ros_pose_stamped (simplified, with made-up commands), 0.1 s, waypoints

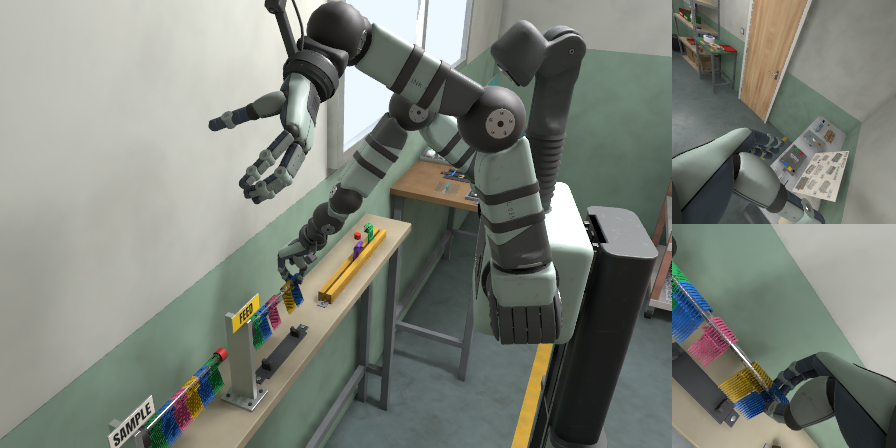R 529 -117 1021, -5 -3 -100, 96 -29 -4, 14, tips 12 25 104, 20 52 105, 5 52 105, -8 37 47. L 441 421 1549, 79 44 -43, 60 -71 36, 81, tips 13 10 103, 18 -89 104, 3 -89 105, -11 -90 102. Base. Camera 226 963 1774, 16 -86 -48, -98 -19 1
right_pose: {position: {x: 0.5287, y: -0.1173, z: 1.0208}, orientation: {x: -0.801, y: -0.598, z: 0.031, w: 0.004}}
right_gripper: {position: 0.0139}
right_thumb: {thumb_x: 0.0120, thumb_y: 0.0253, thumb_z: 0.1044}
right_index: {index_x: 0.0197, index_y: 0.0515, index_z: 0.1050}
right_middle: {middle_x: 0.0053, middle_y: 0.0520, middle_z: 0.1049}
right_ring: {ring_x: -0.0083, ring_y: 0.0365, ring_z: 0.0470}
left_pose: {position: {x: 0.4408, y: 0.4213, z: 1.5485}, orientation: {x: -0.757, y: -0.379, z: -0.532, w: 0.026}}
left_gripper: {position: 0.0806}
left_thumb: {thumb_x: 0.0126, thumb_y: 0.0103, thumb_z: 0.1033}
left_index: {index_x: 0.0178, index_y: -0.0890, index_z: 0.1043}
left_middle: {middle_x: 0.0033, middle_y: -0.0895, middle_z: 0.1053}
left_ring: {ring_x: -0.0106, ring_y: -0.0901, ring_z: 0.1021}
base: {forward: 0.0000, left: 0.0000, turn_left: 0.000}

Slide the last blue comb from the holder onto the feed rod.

right_pose: {position: {x: 0.5289, y: -0.1177, z: 1.0191}, orientation: {x: -0.801, y: -0.598, z: 0.031, w: 0.004}}
right_gripper: {position: 0.0012}
right_thumb: {thumb_x: 0.0113, thumb_y: 0.0253, thumb_z: 0.1045}
right_index: {index_x: 0.0197, index_y: 0.0505, index_z: 0.1050}
right_middle: {middle_x: 0.0044, middle_y: 0.0519, middle_z: 0.1049}
right_ring: {ring_x: -0.0083, ring_y: 0.0366, ring_z: 0.0470}
left_pose: {position: {x: 0.4406, y: 0.4209, z: 1.5490}, orientation: {x: -0.757, y: -0.378, z: -0.533, w: 0.026}}
base: {forward: 0.0000, left: 0.0001, turn_left: 0.000}
